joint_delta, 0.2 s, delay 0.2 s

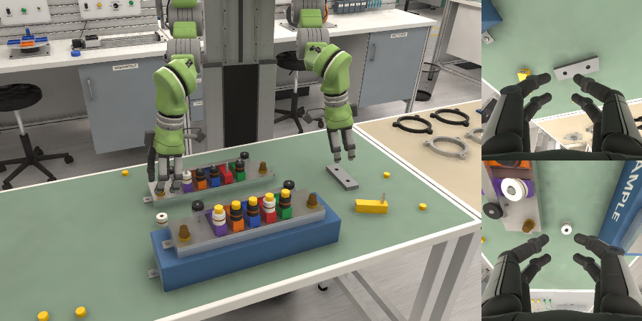R joints 8 -6 62 48 31 -123 19, 538 -307 116, 5 -20 -98, 97 25 0, 38, tips 19 -27 147, 18 27 147, -18 27 147, -18 -27 147. L joints -11 -23 74 53 34 -129 43, 479 178 114, 5 21 -98, -98 20 0, 34, tips 18 25 147, 18 -25 147, -18 -24 147, -18 25 147. Torso joints 770. Base. Camera 1384 -276 680, -84 16 -52, 19 98 0

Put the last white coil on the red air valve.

R527573402463445606420499t500499500i500500500m500500500r500501500 L500499501501500499500501t500500499i500500500m500500500r500500500 B500500500
